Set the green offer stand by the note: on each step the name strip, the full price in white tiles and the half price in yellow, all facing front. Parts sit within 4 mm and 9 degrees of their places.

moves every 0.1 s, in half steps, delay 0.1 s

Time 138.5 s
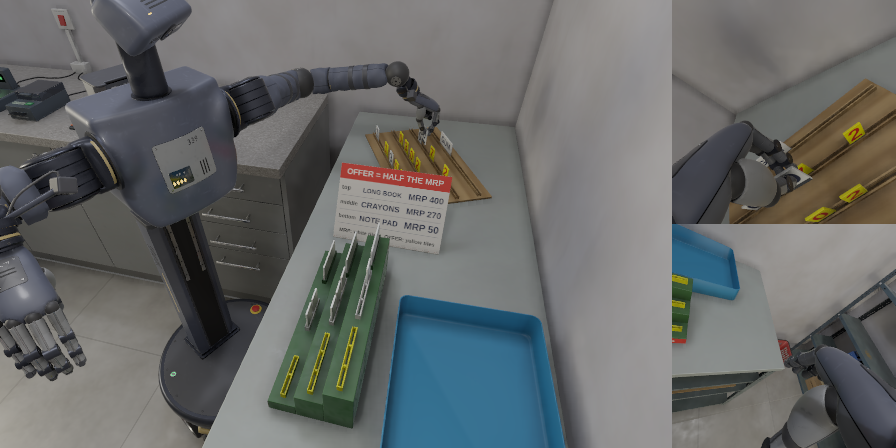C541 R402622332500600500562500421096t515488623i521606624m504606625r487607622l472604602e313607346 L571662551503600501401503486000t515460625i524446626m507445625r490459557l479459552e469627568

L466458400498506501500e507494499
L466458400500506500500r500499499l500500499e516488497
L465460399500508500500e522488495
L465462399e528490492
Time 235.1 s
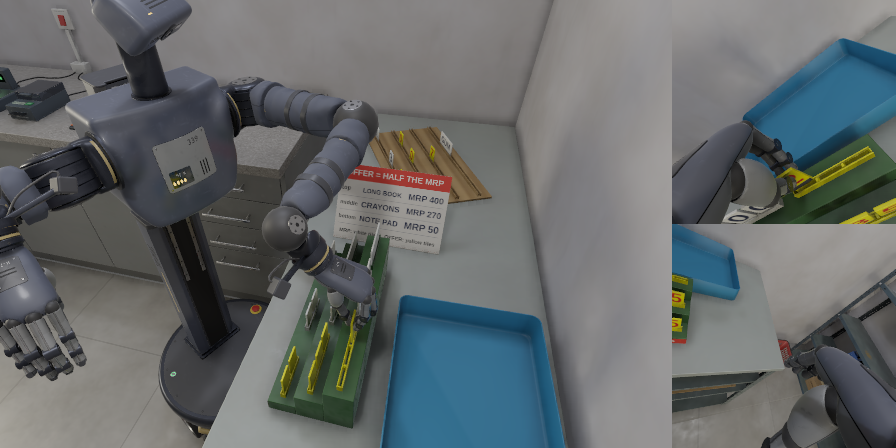C541 R402622332500600500562500421096t515488623i521606624m504606625r487607622l472604602e313607346 L506654359506600497402507521000t514460625i524446625m507446626r490457556l478458551e509598441

L500500500504502502500
L500500500508504501500
L499500498510504502500
L499500498508504501500e491492489
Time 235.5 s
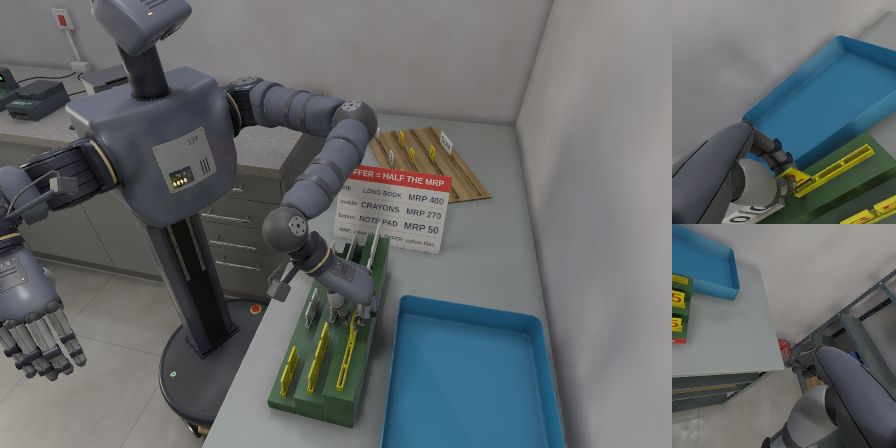C541 R402622332500600500562500421096t515488623i521606624m504606625r487607622l472604602e313607346 L506654359506600501403505523000t514460625i524446625m507446626r490457556l478458551e508598440

L500502500506502500500
L500504500
L500508500
L500510500
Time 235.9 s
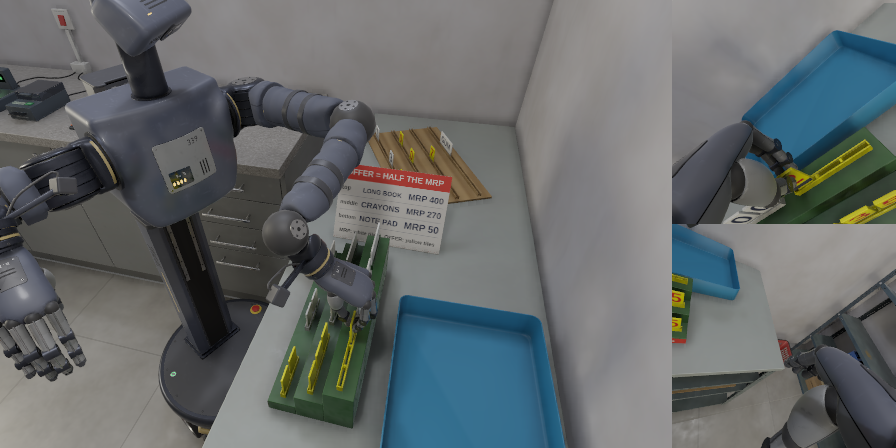C541 R402622332500600500562500421096t515488623i521606624m504606625r487607622l472604602e313607346 L505655359505600504403504524000t514460625i524446625m507446626r490457556l478458551e507597439

L501512502
L500512500
L500512500
L500508500t502485494i498507497m499508496
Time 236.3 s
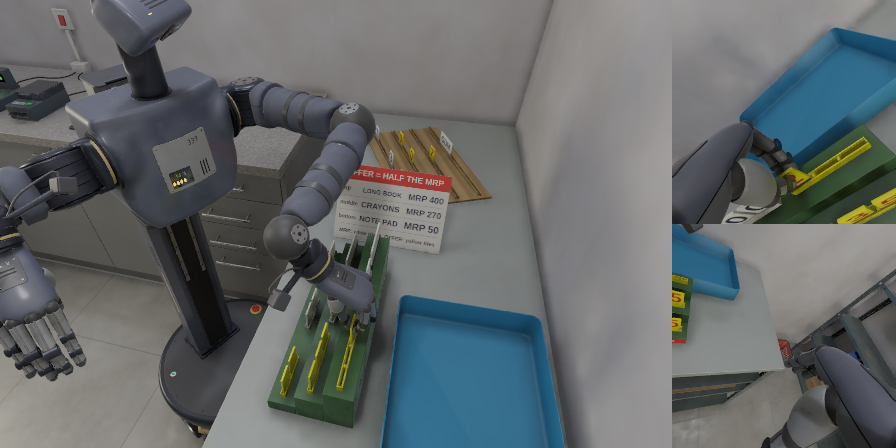C541 R402622332500600500562500421096t515488623i521606624m504606625r487607622l472604602e313607346 L506658359505600504403504524000t514460625i524446625m507446626r490457556l478458551e507599439

hold
hold
hold
L500502500t501489496i499505498m500506497
L500504500t500496499i500502499m500502499
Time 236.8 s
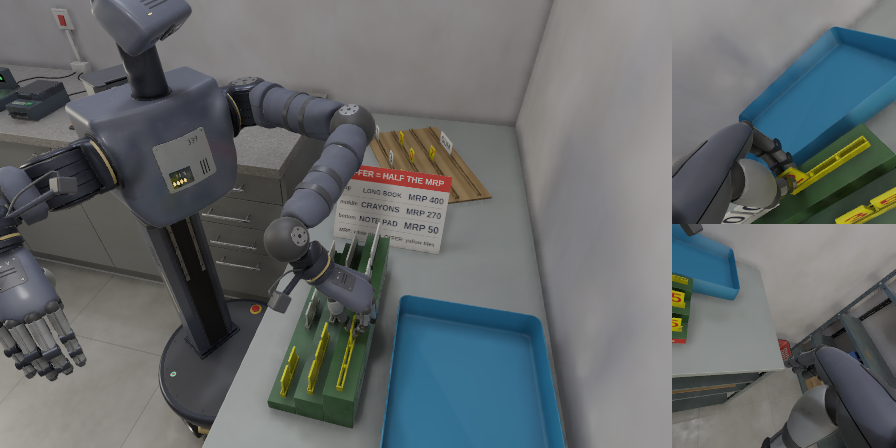C541 R402622332500600500562500421096t515488623i521606624m504606625r487607622l472604602e313607346 L506658359505600504403504524000t515460624i523446625m506446626r490457556l478458551e507599439

Lt500501500i500499500m500499500
Lt500502500i500498500m500498500
Lt500503500i500497500m500497500
Lt500504500i500496500m500496500
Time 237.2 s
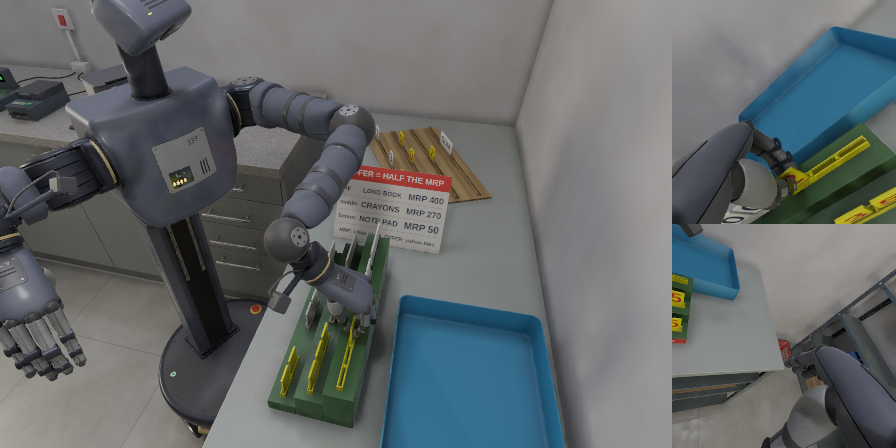C541 R402622332500600500562500421096t515488623i521606624m504606625r487607622l472604602e313607346 L506659359505600504403504524002t515462625i524444625m507445626r490457556l478458551e507600438

Lt500506500i500494500m500493500r500502504l500501504
Lm500495500r500501503l500501503
L500500503r500502506l501502506
L500498503r500500504l501501503
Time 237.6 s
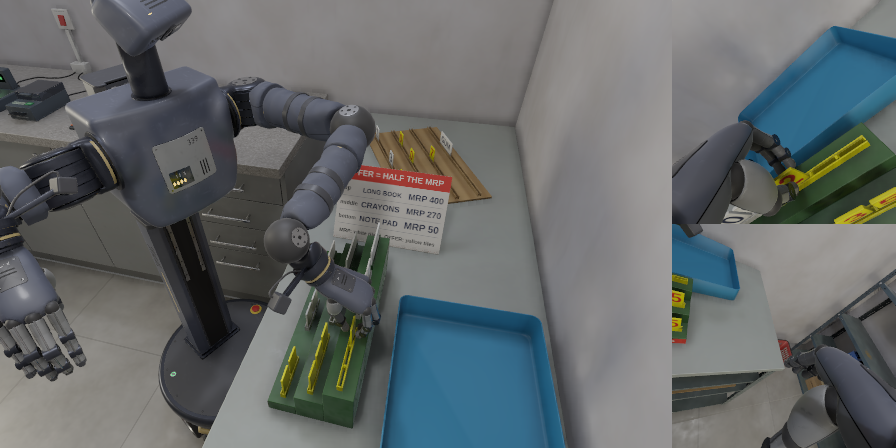C541 R402622332500600500562500421096t515488623i521606624m504606625r487607622l472604602e313607346 L506659359505600504403504524014t515468625i524439625m507438626r490458559l478459553e507600438

L501474502r500500504l500500503
L501444502r500500502l500500502
L503416510500498500500r500500502l501501502e502450514
L506404523500496500500l501500501
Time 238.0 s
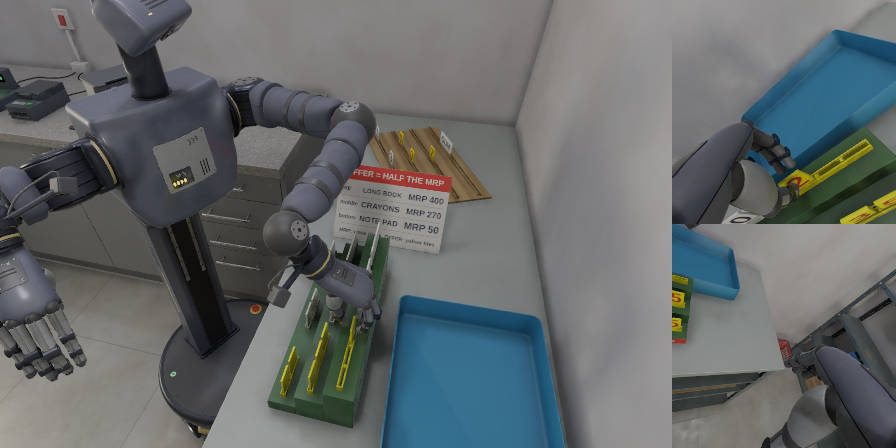C541 R402622332500600500562500421096t515488623i521606624m504606625r487607622l472604602e313607346 L506654359505600504403504524016t515469625i524438625m507438626r490459564l478460558e507597439

L514412551498494501500r500501501l501500501
L521434579498494501500r500501501l500500501
L531462599500492500500
L534484609501492502500r500500501e544486593
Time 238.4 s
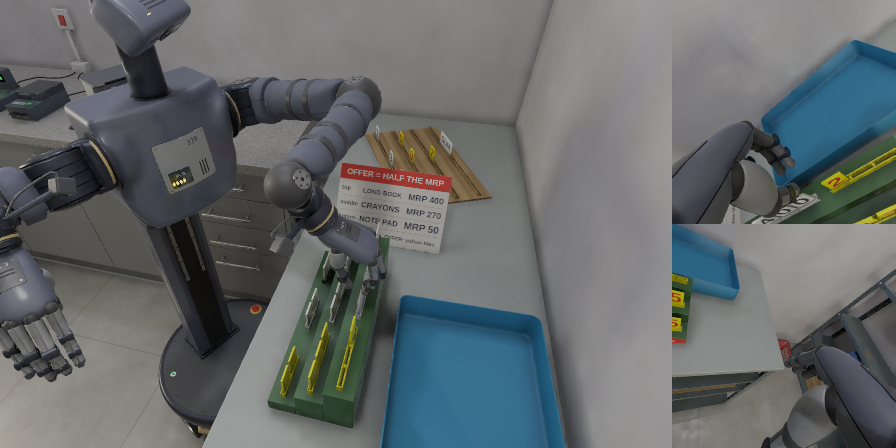C541 R402622332500600500562500421096t515488623i521606624m504606625r487607622l472604602e313607346 L508636369505600503402504521016t515469625i524438625m507438626r490460565l479461559e512587449

L533496611501494502500e541490602
L533496611500494500500e535496604
L531500612500494500500e524486610
L533500611501494502500e516482612
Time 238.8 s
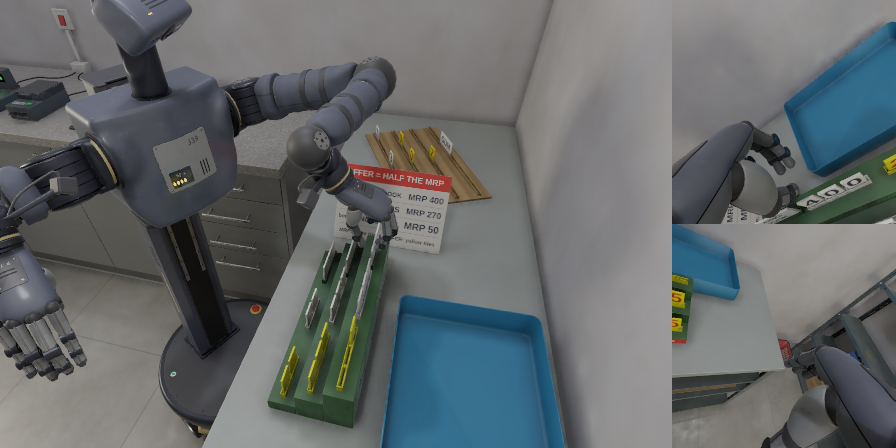C541 R402622332500600500562500421096t515488623i521606624m504606625r487607622l472604602e313607346 L515633392504600503401504516016t515469625i524438625m507438626r490460566l479461560e520585469

L531502612501492502500e512498610
L531504612501492502500e507514611
L533508611501494502500e500520615
L533508611501494502500
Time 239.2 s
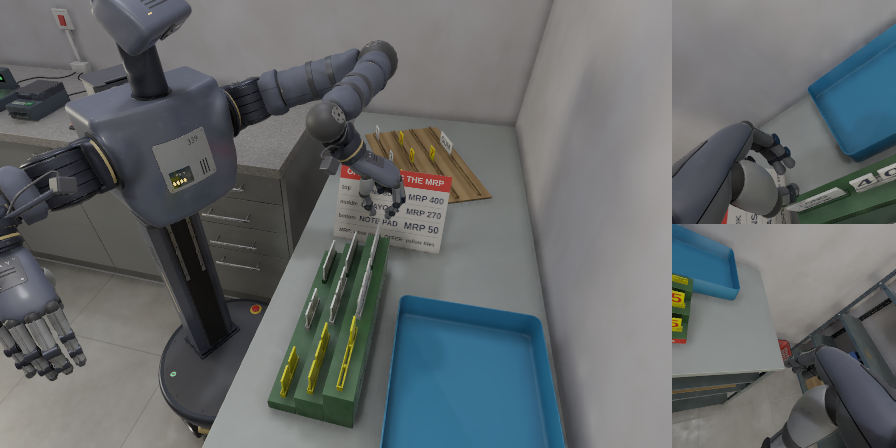C541 R402622332500600500562500421096t515488623i521606624m504606625r487607622l472604602e313607346 L522634416504600503401504511016t515469625i524438625m507438626r490460566l479461560e523585494

L532506609500494500500
L532508609500494500500
L532512609500492500500
L532514609500492500500
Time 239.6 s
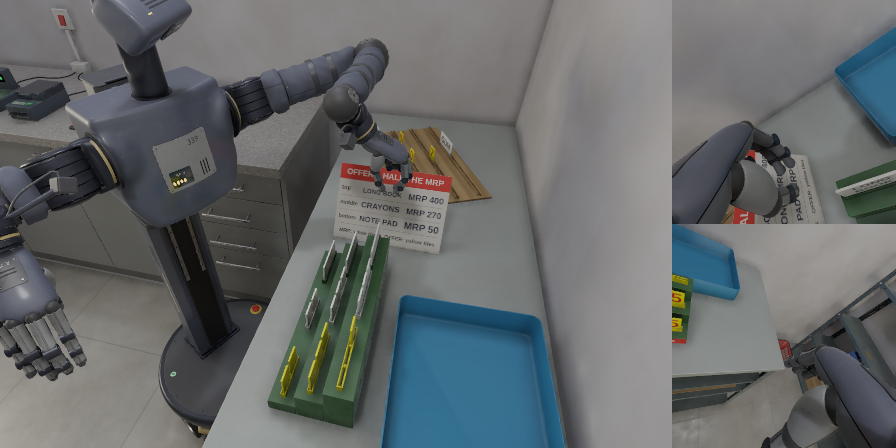C541 R402622332500600500562500421096t515488623i521606624m504606625r487607622l472604602e313607346 L529635439503600502400503507016t515469625i524438625m507438626r490460566l479461560e520592519

L530516608500494500500
L530516608500494500500
L532518609500494500500
L532520609501494502500
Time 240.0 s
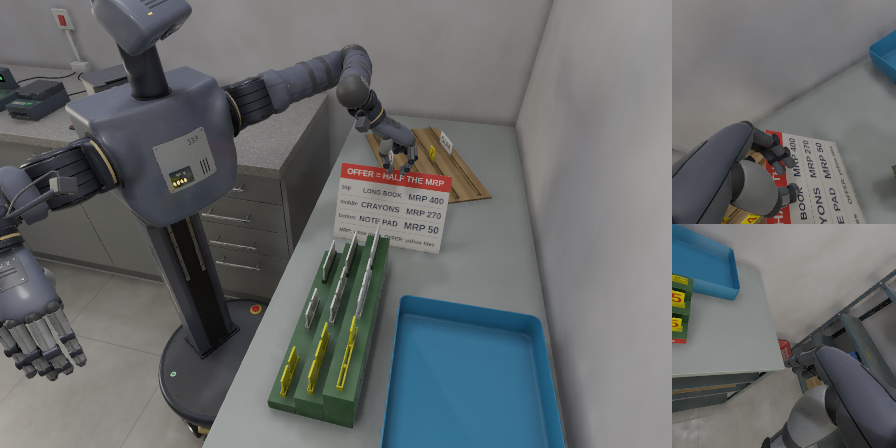C541 R402622332500600500562500421096t515488623i521606624m504606625r487607622l472604602e313607346 L536639462503600502400503502016t515469625i524438625m507438626r490460566l479461560e508603543

L532524606501492502500
L532524606500492500500e416550562
L530526608500494500500
L530528608499494498500
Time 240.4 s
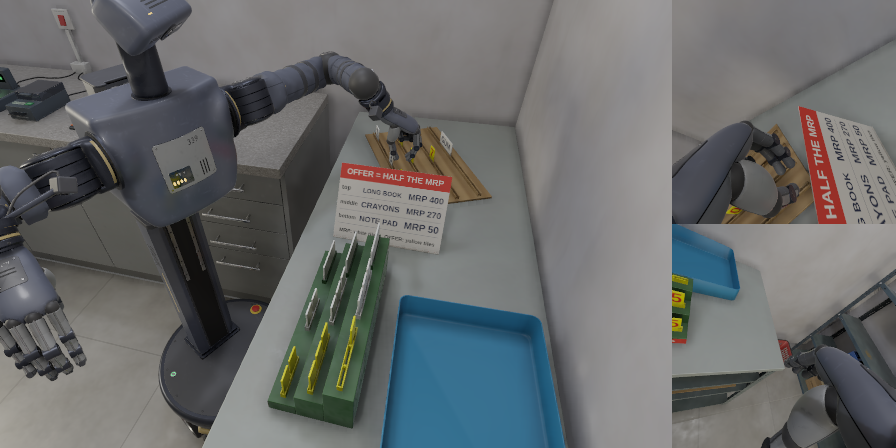C541 R402622332500600500562500421096t515488623i521606624m504606625r487607622l472604602e313607346 L543643485502600502400502497016t515469625i524438625m507438626r490460566l479461560e491613559

L531530605500494500500
L531532605500492500500e429530528
L531534605500492500500e436530520
L531536605500494500500e440526516
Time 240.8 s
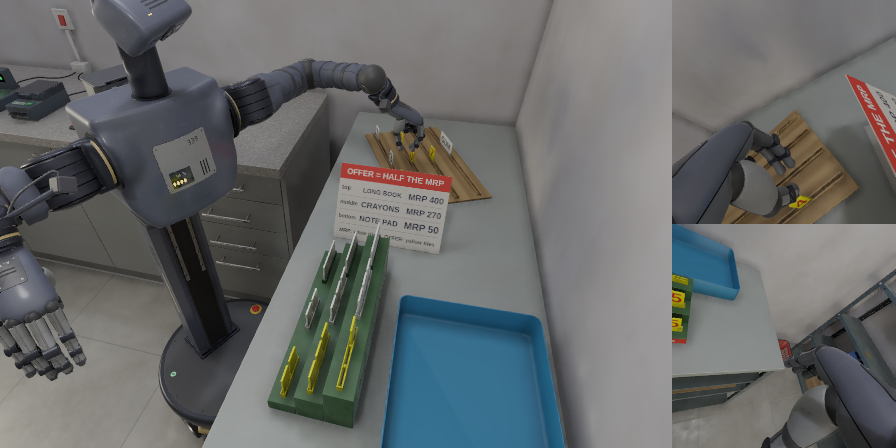C541 R402622332500600500562500421096t515488623i521606624m504606625r487607622l472604602e313607346 L549650508502600501400502492016t515469625i524438625m507438626r490460566l479461560e474620567

L529538603500494500500
L529540603499494498500
L529540603499492498500e468512506
L529540601502492499500e478512502
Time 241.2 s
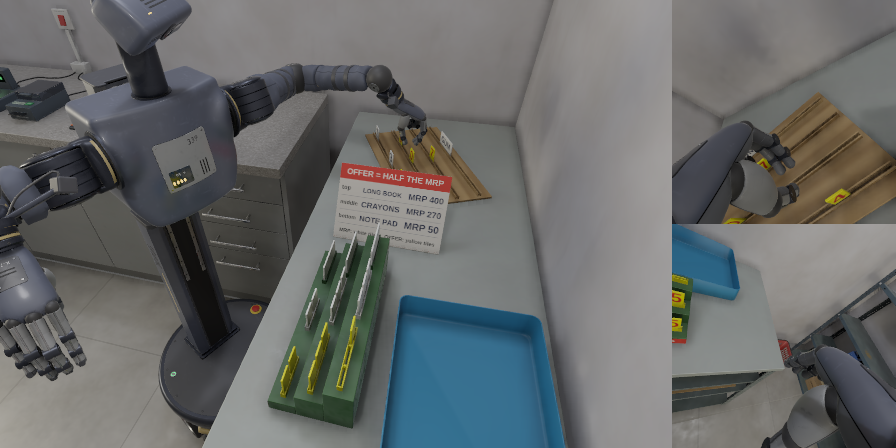C541 R402622332500600500562500421096t515488623i521606624m504606625r487607622l472604602e313607346 L556658530501600501401501488016t515469625i524438625m507438626r490460566l479461560e463624570

L530546598502494499500e487510500
L527552592500494500500e494508500
L518556568
L511552538
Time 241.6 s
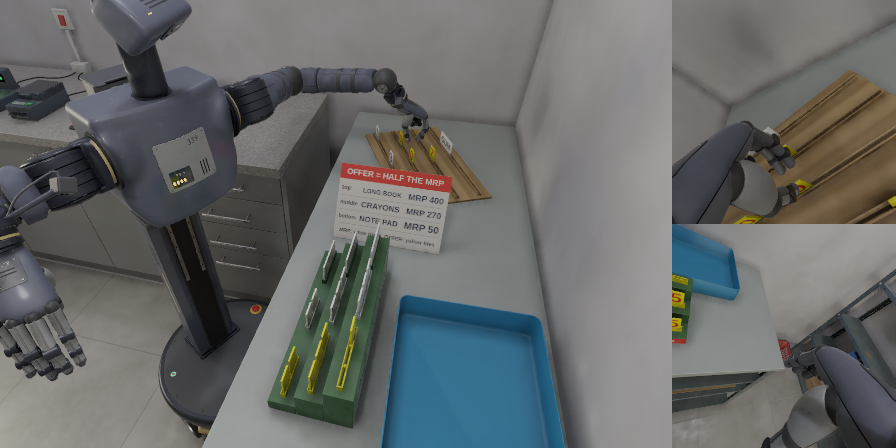C541 R402622332500600500562500421096t515488623i521606624m504606625r487607622l472604602e313607346 L562668551501600501401501483016t515469625i524438625m507438626r490460566l479461560e460626570

L504534515
L501512504
hold
hold
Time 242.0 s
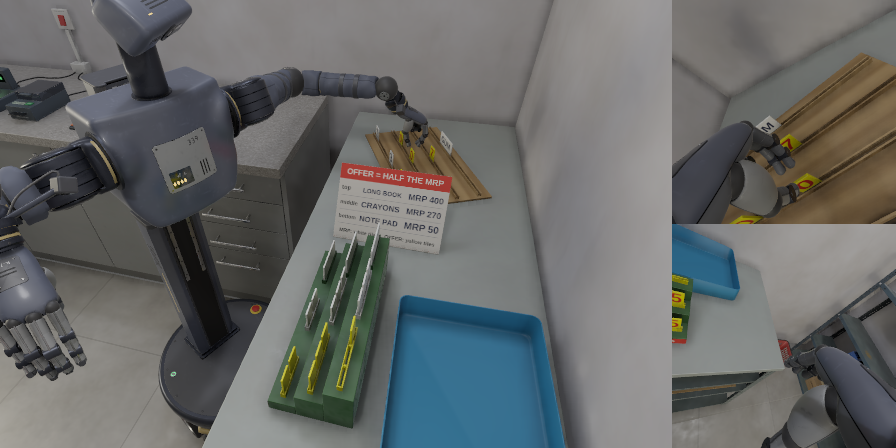C541 R402622332500600500562500421096t515488623i521606624m504606625r487607622l472604602e313607346 L564675557501600501402501482016t515469625i524438625m507438626r490460566l479461560e460627570

L500518497499498498500
L502536499
L502542499
L502538499t500495500i500503501m500505500e502514496
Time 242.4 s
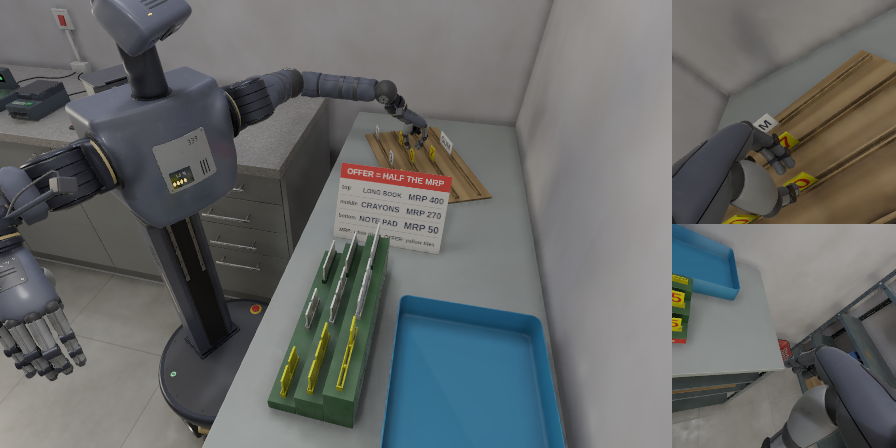C541 R402622332500600500562500421096t515488623i521606624m504606625r487607622l472604602e313607346 L564679556502600500402502481016t515469625i524438625m507438626r490460566l479461560e460627570

L500526500t500494500i500504501m500506500
L500512500t500494500i500505500m500506500
Lt500494499i500507499m500506499
Lt500495500i500507500m500506500
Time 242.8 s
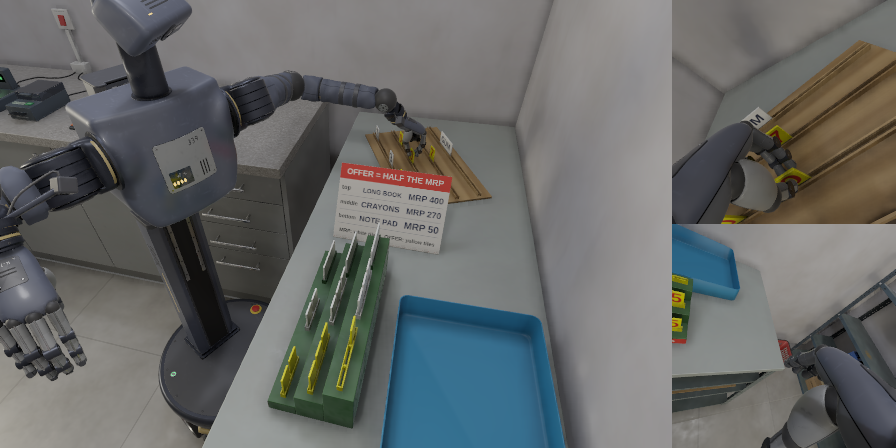C541 R402622332500600500562500421096t515488623i521606624m504606625r487607622l472604602e313607346 L564685556502600500402502481006t515464625i524442626m507443626r490460566l479461560e461629569

Lt500498500m500501500
Lt501496499i499501499m499502499
L500498500t501490496i499503498m499504497r500500498l500500498
L500482500t502485494i498505497m499507496r500500497l501500497
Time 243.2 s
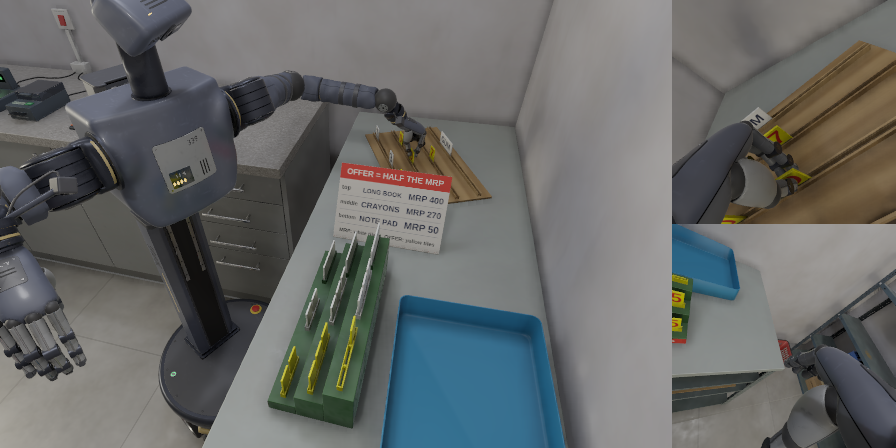C541 R402622332500600500562500421096t515488623i521606624m504606625r487607622l472604602e313607346 L564685556502600500402502481001t515462625i524446626m507446626r490460566l479461560e461629569

L499460498i498507497m500508496r500500497
L498430494t502486495r500500497l501499497
L497410490500502500500r500500497e500488503
L494400474500504500500t501486495r500500497l500500498
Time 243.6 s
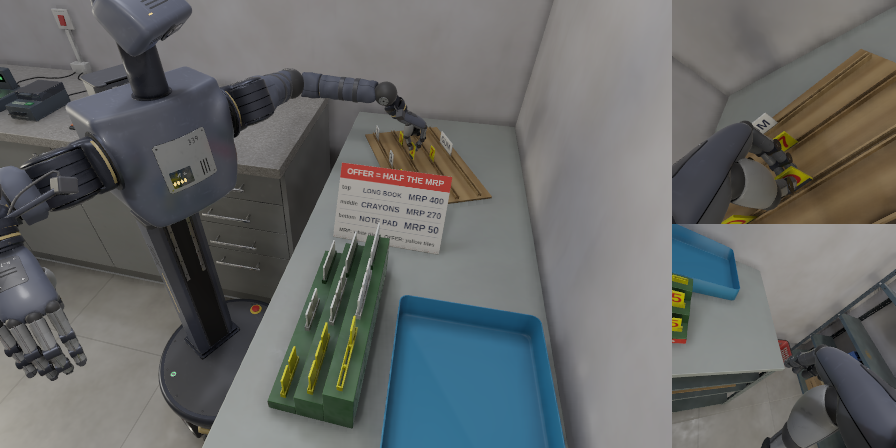C541 R402622332500600500562500421096t515488623i521606624m504606625r487607622l472604602e313607346 L564677556502600500402502481000t515460624i523446625m507446625r490460563l479461556e460627570

L488402458500506500500r500500497l500500498
L482418434500506500500
L476436416500506500500r500499497l500499498e514492498
L472450404500506500500e520496496
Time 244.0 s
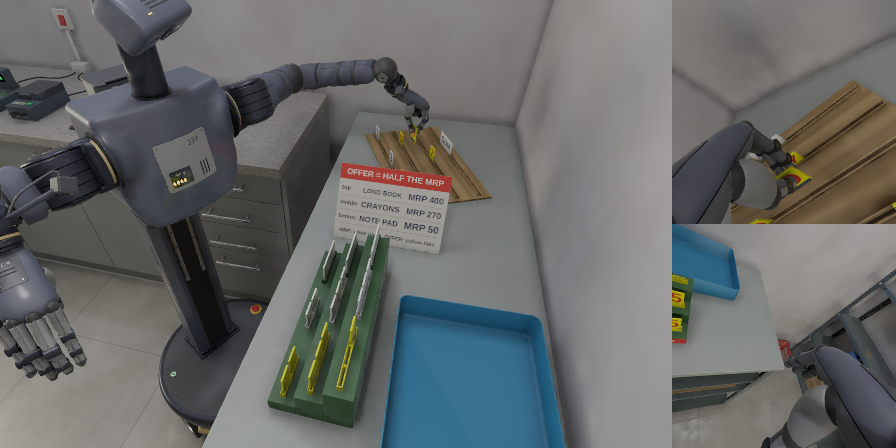C541 R402622332500600500562500421096t515488623i521606624m504606625r487607622l472604602e313607346 L561657547503600500401503485000t515460624i523446625m507446625r490460559l479460554e461624570

L472458398500504500500e527492495
L471464397500504500500r500499499l500499499e532488494
L471466397500506500500e544482490
L471466397498506501500e549482487
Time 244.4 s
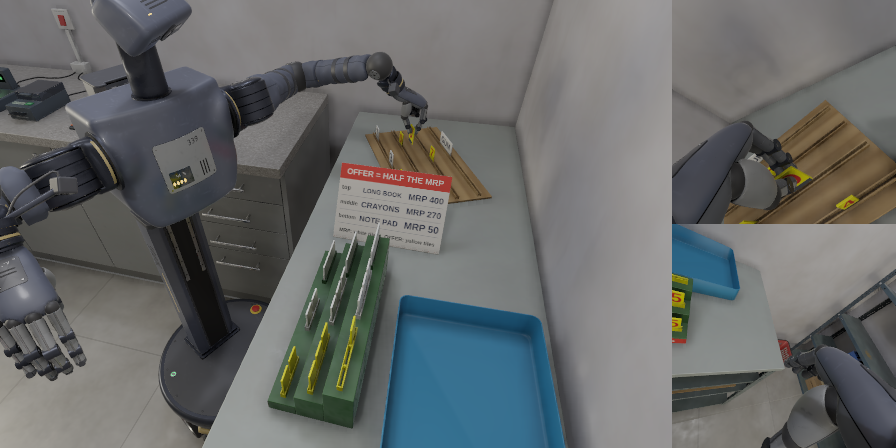C541 R402622332500600500562500421096t515488623i521606624m504606625r487607622l472604602e313607346 L555647526503600500401503488000t515460624i523446625m507446625r490459557l478459552e466622569

L469468395498506501500r499499499e558482482
L469468395500506500500e563476479
L469472395500506500500e571472469
L471470394500506500500e579466460
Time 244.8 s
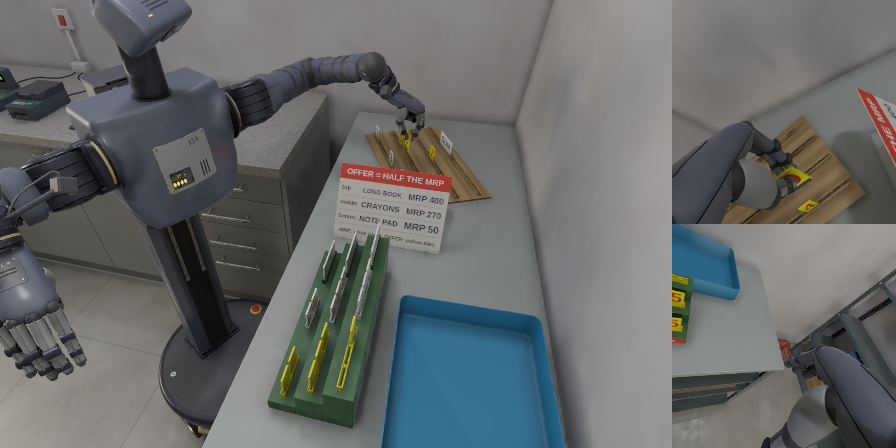C541 R402622332500600500562500421096t515488623i521606624m504606625r487607622l472604602e313607346 L548640504504600500400504493000t515460624i523446625m507446625r490458556l478458551e478618566

L469472395498506501500
L469474395498506501500
L468476394500506500500
L470476392500506500500
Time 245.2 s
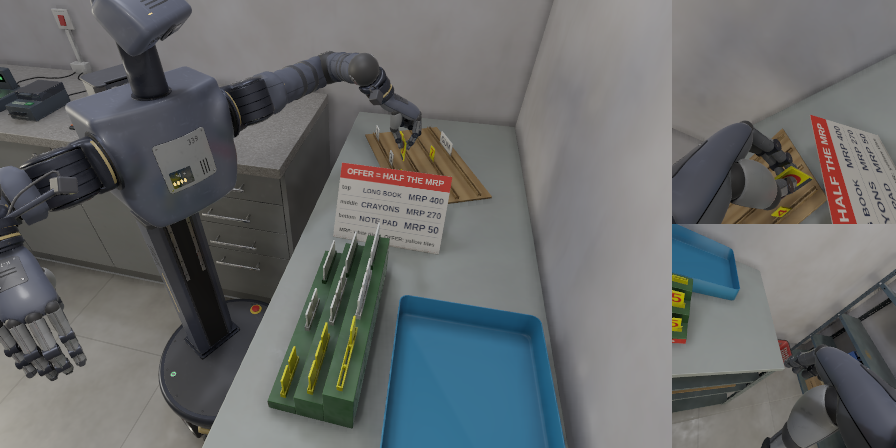C541 R402622332500600500562500421096t515488623i521606624m504606625r487607622l472604602e313607346 L542634481504600500400504497000t515460624i523446625m507446625r489457556l478458551e495610556

L470476392
L468478394500504500500
L468480394500506500500e561450402
L470482392500506500500e552446397
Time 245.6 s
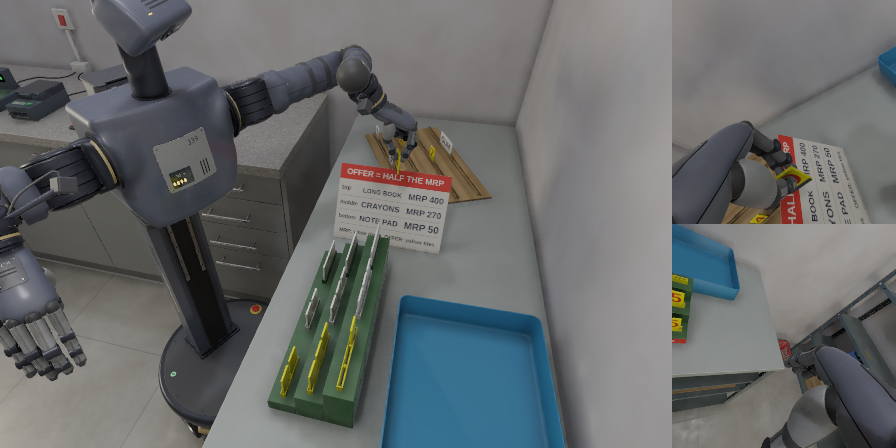C541 R402622332500600500562500421096t515488623i521606624m504606625r487607622l472604602e313607346 L535629459504600500400504500000t515460624i523446625m507446625r489457556l478458551e512600538

L470482392500506500500
L468486394498506501500
L468488394498506501500
L467490392500506500500e512452390
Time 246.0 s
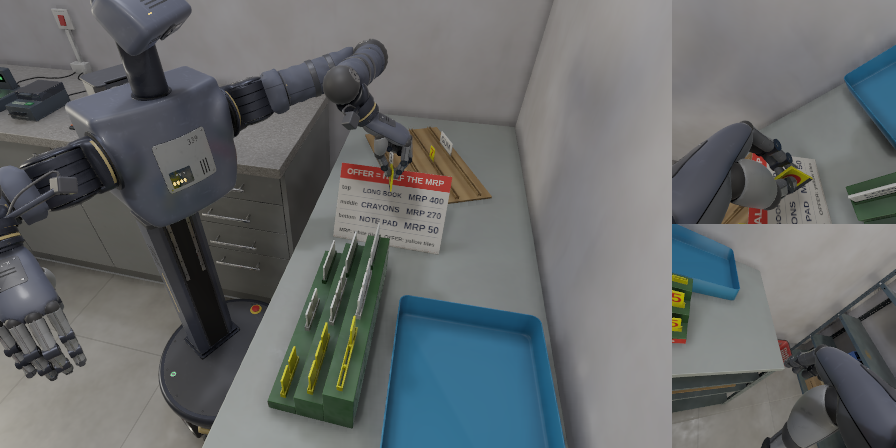C541 R402622332500600500562500421096t515488623i521606624m504606625r487607622l472604602e313607346 L528626436504600500400504504000t515460624i523446625m507446625r489457556l478458551e521590515

L468492391499506498500e498444389
L468492391499506498500e489444397
L467494392499506498500e484458396
L468494394499506498500e482476395
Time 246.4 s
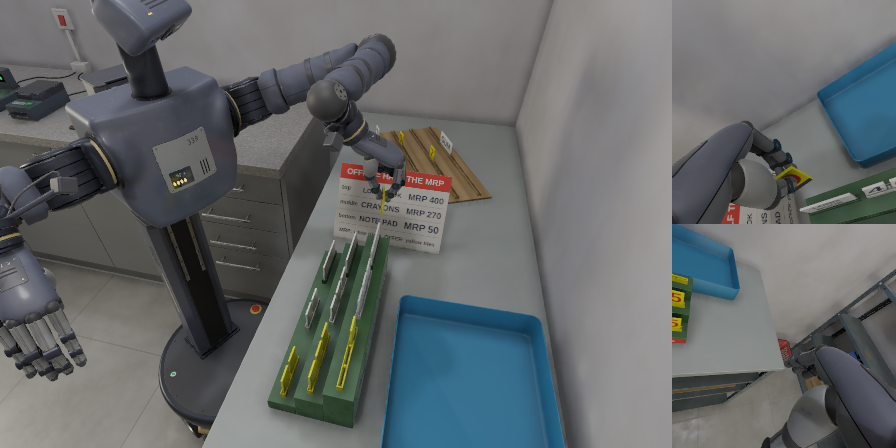C541 R402622332500600500562500421096t515488623i521606624m504606625r487607622l472604602e313607346 L522624412504600500400504509000t515460624i523446625m507446625r489457556l478458551e522580491

L470498392499506498500e478488393
L470502392497506500500e474494397
L468504394498506501500e468498399
L467504392500506500500e462504402
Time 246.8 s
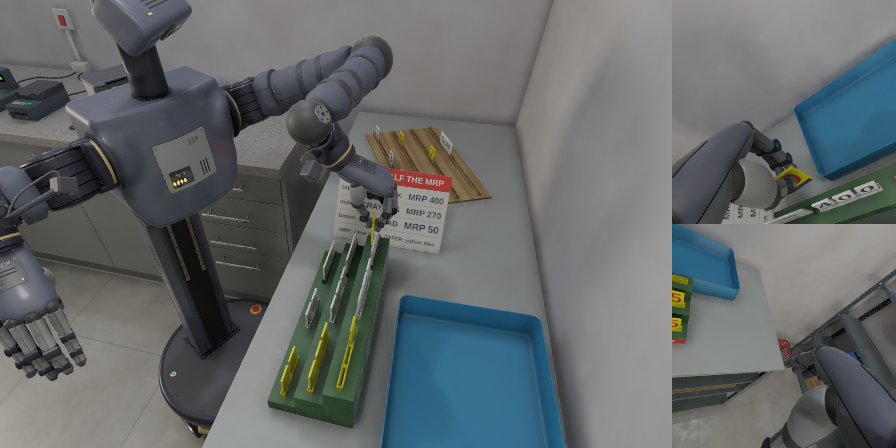C541 R402622332500600500562500421096t515488623i521606624m504606625r487607622l472604602e313607346 L515624389505600499401505513000t515460624i523446625m507446625r489457556l478458551e517576468

L467506392499506498500e455508402
L468512394499506498500e451514408
L471518397499506498500e448518413
L475546411497506500500e455530425
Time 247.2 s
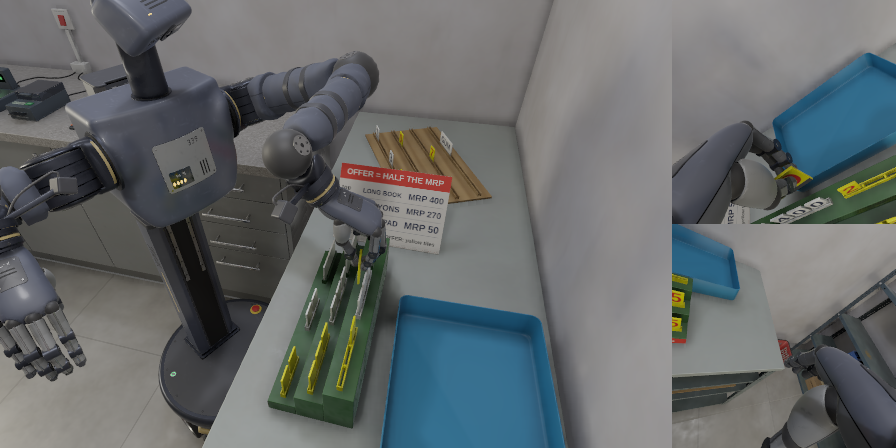C541 R402622332500600500562500421096t515488623i521606624m504606625r487607622l472604602e313607346 L508625366505600500402505517000t515460624i523446625m507446625r489457556l478458551e507578447

L481574430497506500500e471554441
L490596456499506498500
L495602475
L499590490497502500500
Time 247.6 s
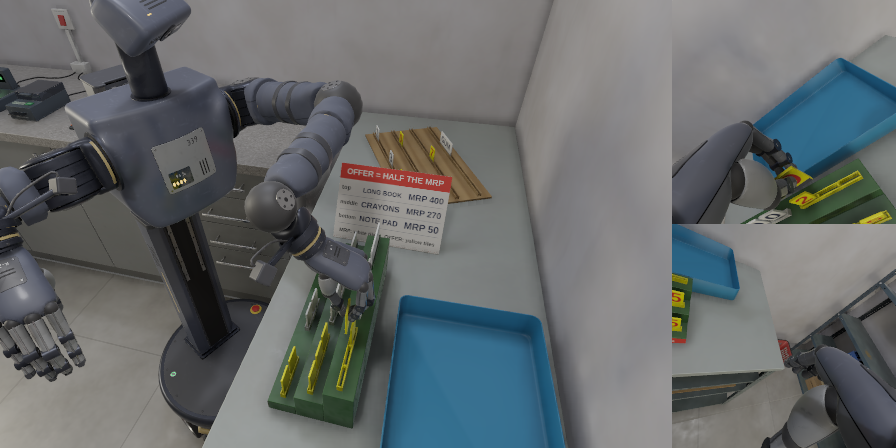C541 R402622332500600500562500421096t515488623i521606624m504606625r487607622l472604602e313607346 L503639351505600499402505521000t515460624i523446625m507446625r489457556l478458551e500587434

L500570497497502500500t500487495i499506498m498508496
L501538502
hold
L500500503
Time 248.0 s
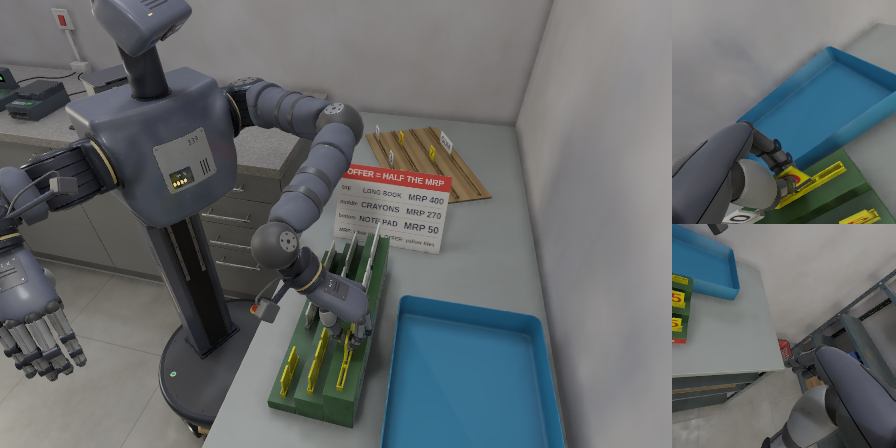C541 R402622332500600500562500421096t515488623i521606624m504606625r487607622l472604602e313607346 L503654349505600498403506522000t514460624i523446626m506446625r489457556l478458551e500596432

hold
L500500500
L500502500502504499500
L500502500502508499500
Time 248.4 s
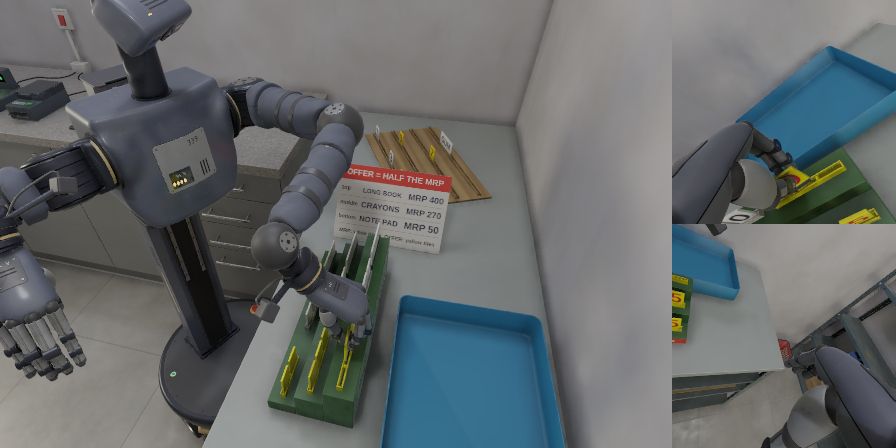C541 R402622332500600500562500421096t515488623i521606624m504606625r487607622l472604602e313607346 L503654349506600498403506522000t514460624i523446626m506447625r489457556l478458551e501596432

L501502502500508497500
L501504502499508498500
L500504500
L500504500500502500500
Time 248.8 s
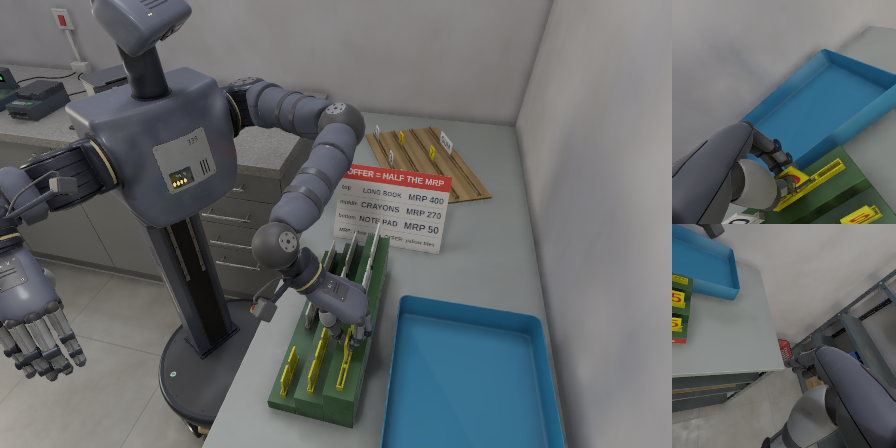C541 R402622332500600500562500421096t515488623i521606624m504606625r487607622l472604602e313607346 L503655349507600498404507528000t514460624i523446626m506447625r489457556l478458551e502596433

L500508500
L500510500
L500512500e497498497
L500512500
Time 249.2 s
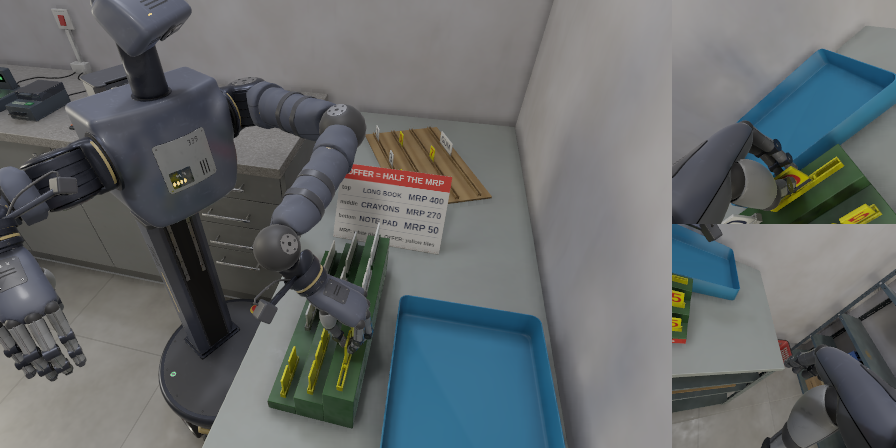C541 R402622332500600500562500421096t515488623i521606624m504606625r487607622l472604602e313607346 L503656349507600498404507528000t514460624i523446626m506447625r489457556l478458551e502597433

L500510500
L498508501
hold
hold
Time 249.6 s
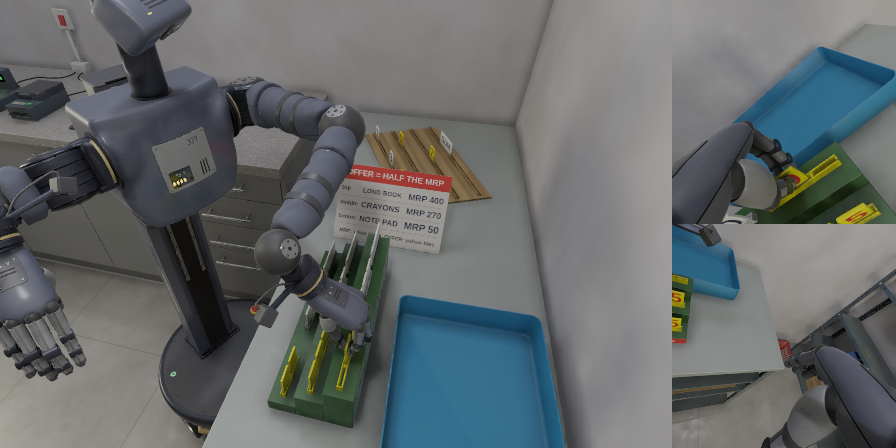C541 R402622332500600500562500421096t515488623i521606624m504606625r487607622l472604602e313607346 L503659349507600498404507528000t514460624i523446626m506447625r489457556l478458551e502597433

hold
L500502500t500493498i500503499m500504498
L500504500t499500500i500501500m500501500
L501504502t500501500i500498500m500498500
Lt500502500i500497500m500497500
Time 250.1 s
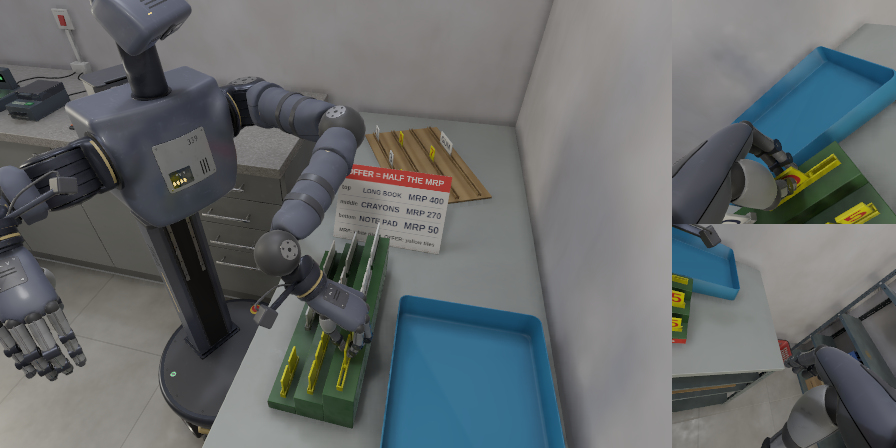C541 R402622332500600500562500421096t515488623i521606624m504606625r487607622l472604602e313607346 L503659349507600498404507528001t514462624i524445626m506446626r489457556l478458551e501597433

Lt500503500i500496500m500496500
Lt500506500i500494500m500493500r500501502l500500501
L500500500t501505500r501503503l500500503
Lr500501506l501502505
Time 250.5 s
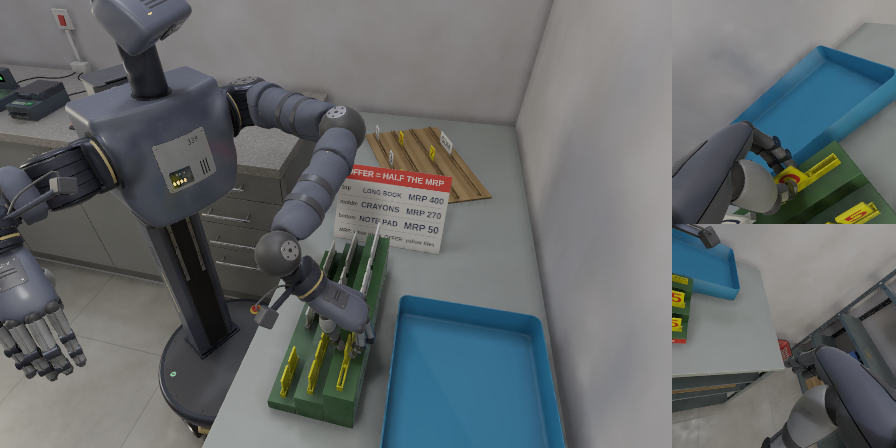C541 R402622332500600500562500421096t515488623i521606624m504606625r487607622l472604602e313607346 L503659349507600498404507528011t514466624i524440626m506440626r490458557l478458552e502598433

L500496500r500501504l500501503
L500474500m501500500l501502503
L501446502r500500502l501501503
L502418512500498500500r500500502l501501503
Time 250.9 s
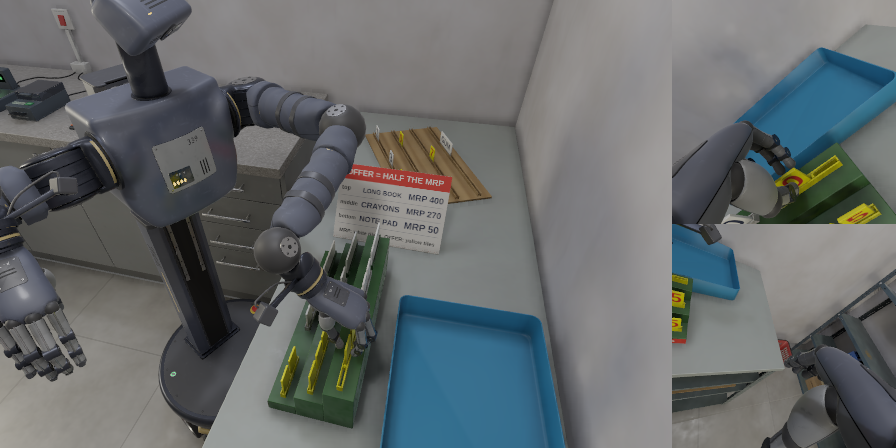C541 R402622332500600500562500421096t515488623i521606624m504606625r487607622l472604602e313607346 L503656349507600498404507528015t515468624i524438626m506438626r490460562l478461557e502597433

L505402525500496500500r500500502e506444523
L512412552500494500500r500500502l500500501
L517434580501494502500r500500502
L524464600501494502500
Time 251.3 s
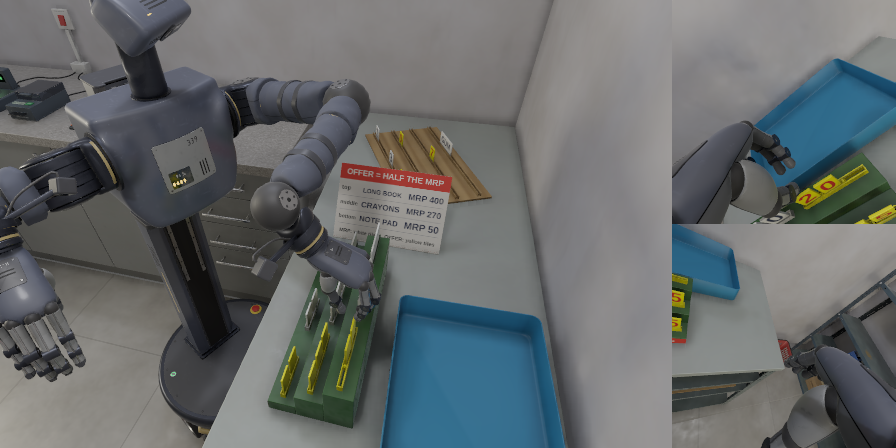C541 R402622332500600500562500421096t515488623i521606624m504606625r487607622l472604602e313607346 L505638357507600498404507525015t515468624i524438626m507438626r490460565l479461559e504587439

L527486610501494502500e552482590
L528498612501494502500e547488594
L526500612501494502500e541492596
L524500613501492502500
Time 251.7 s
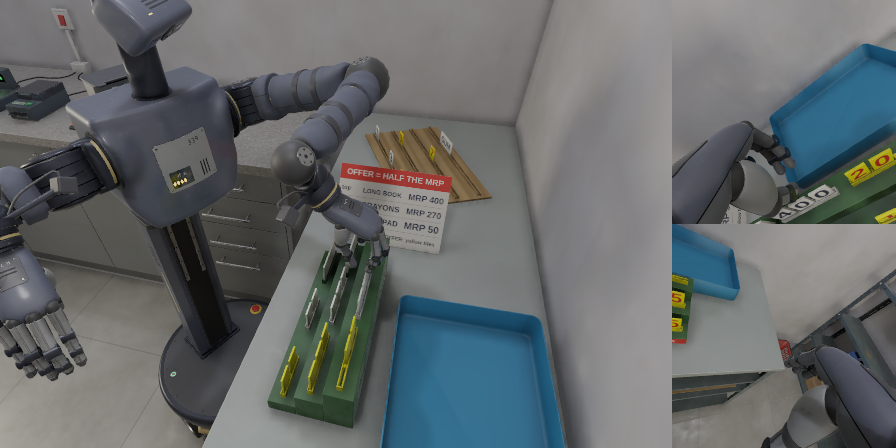C541 R402622332500600500562500421096t515488623i521606624m504606625r487607622l472604602e313607346 L510634380506600498403507522015t515468624i524438626m507438626r490460566l479461559e515582457

L525500614501492502500
L527504613501494502500
L527504613501494502500e517508608
L527504613501494502500e509508610
